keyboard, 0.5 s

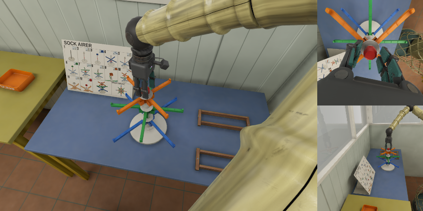R -48 494 448, 0 100 0, -38 0 -93, 50. Camera 1552, 1 80 59, 100 -1 0

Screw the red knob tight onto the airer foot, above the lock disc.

> r11
